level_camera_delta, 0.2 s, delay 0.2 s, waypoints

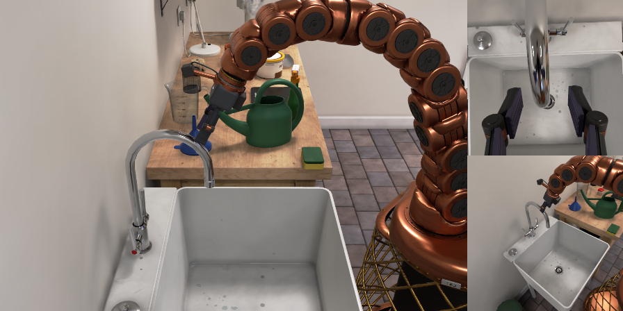R -76 519 942, -46 89 0, 2 0 100, 48. Camera 1730, -1 53 85, 100 1 0

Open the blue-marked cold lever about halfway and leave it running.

R492496578489494499499
